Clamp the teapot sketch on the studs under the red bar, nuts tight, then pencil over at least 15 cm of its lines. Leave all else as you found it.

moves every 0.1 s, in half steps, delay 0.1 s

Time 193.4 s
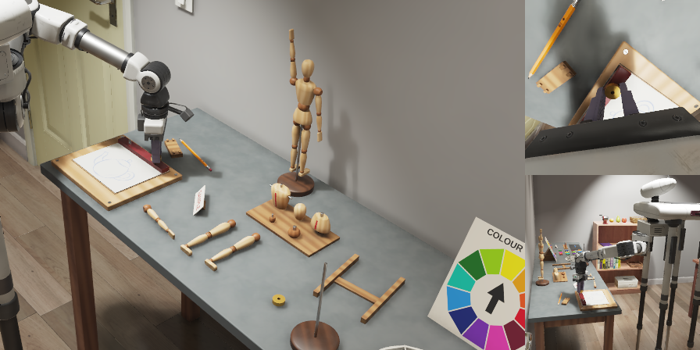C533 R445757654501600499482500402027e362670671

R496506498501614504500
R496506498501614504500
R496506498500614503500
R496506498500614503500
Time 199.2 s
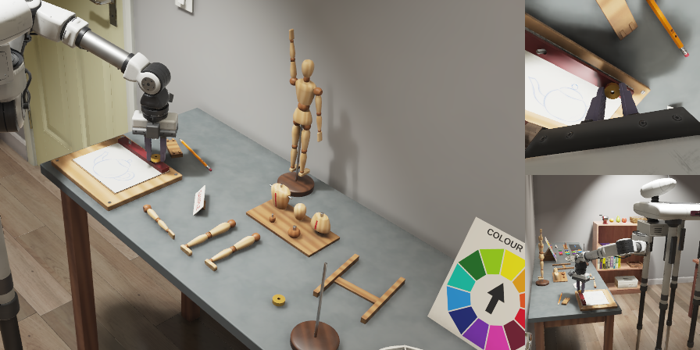C533 R445758654500600500594500467025e362668671

R497500500500608503500
R497500500500608503500
R497500500500608503500
R497500500500610503500
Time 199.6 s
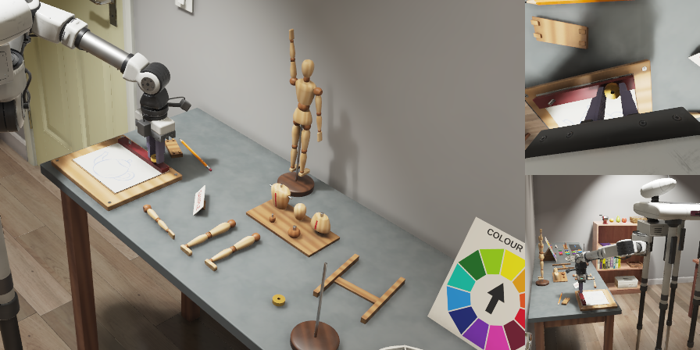C533 R445758654501600500545499410025e362669671

R497500500500610503500e499508501
R497500500500608503500
R497500500500608503500
R497500500500608503500
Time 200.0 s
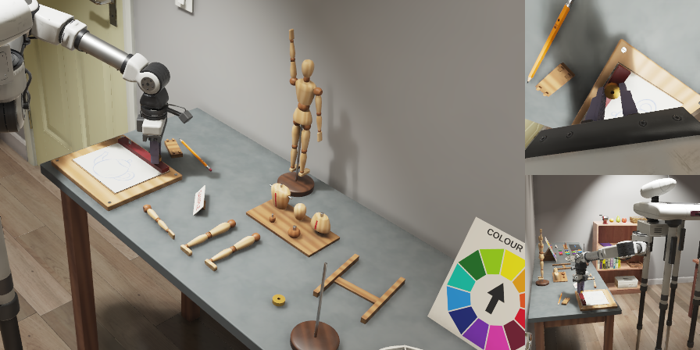C533 R445758654501600499478499402025e361670671

R497500500503608503500
R497500500503608503500
R497500500501608501500
R497500500501608501500e499508501
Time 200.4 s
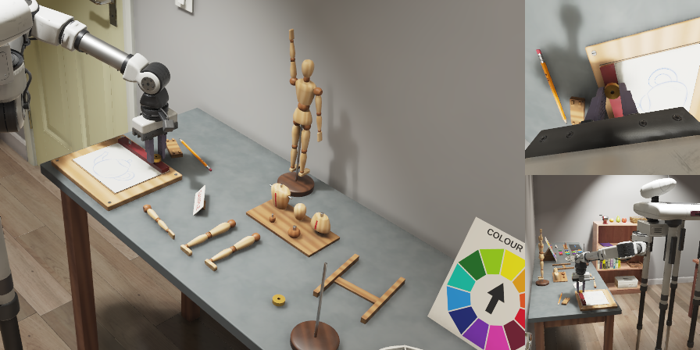C533 R445758654501600499416500446025e361671671

R497500500503608503500
R497500500501608501500
R497500500501608501500
R497500500501608501500
